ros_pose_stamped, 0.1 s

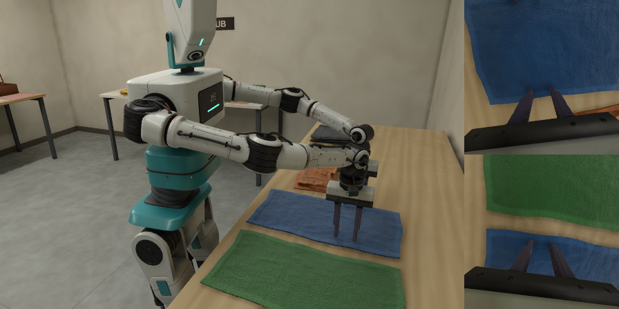R 571 -22 833, 0 0 -100, -99 13 0, 44. L 599 194 833, -1 0 -100, -99 13 1, 44. Base. Camera 511 -926 1436, -29 88 -36, 95 30 -3
right_pose: {position: {x: 0.5711, y: -0.0224, z: 0.8333}, orientation: {x: -0.660, y: 0.751, z: 0.000, w: 0.000}}
right_gripper: {position: 0.0436}
left_pose: {position: {x: 0.5995, y: 0.1938, z: 0.8328}, orientation: {x: 0.661, y: -0.750, z: -0.001, w: 0.004}}
left_gripper: {position: 0.0439}
base: {forward: 0.0000, left: 0.0000, turn_left: 0.000}

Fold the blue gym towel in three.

right_pose: {position: {x: 0.5710, y: -0.0213, z: 0.8253}, orientation: {x: -0.660, y: 0.751, z: -0.001, w: 0.001}}
left_pose: {position: {x: 0.5999, y: 0.1931, z: 0.8248}, orientation: {x: 0.661, y: -0.750, z: -0.001, w: 0.003}}
base: {forward: -0.0001, left: 0.0000, turn_left: 0.000}
